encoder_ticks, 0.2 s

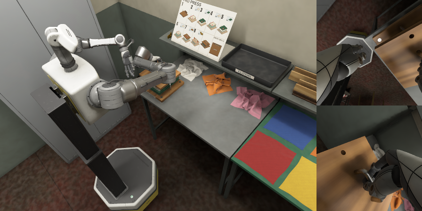R joints 71 14 -86 87 38 -84 75, 637 83 952, -5 -31 -95, 97 23 -13, 0, tips 18 48 132, 25 57 134, 7 53 133, -11 57 130. L joints 37 62 -49 93 -73 74 -61, 513 181 1016, -10 -95 -30, 23 -31 92, 19, tips 30 -105 101, 28 -152 108, 6 -128 133, -19 -156 105. Torso joints 850. Base. Camera -156 -923 2050, 38 53 -76, 70 -70 -14
2856,2208,1065,3038,2478,1092,2900,0,18,48,132,25,57,134,7,53,133,-11,57,130,2472,2750,1490,3109,1222,2893,1354,19,30,-105,101,28,-152,108,6,-128,133,-19,-156,105,850,0,0,2048

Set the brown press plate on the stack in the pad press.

2855,2208,1063,3037,2476,1093,2901,0,8,69,122,22,45,130,6,49,130,-11,51,128,2472,2750,1490,3109,1222,2893,1354,19,31,-104,101,29,-155,104,6,-128,133,-19,-157,106,851,0,0,2048
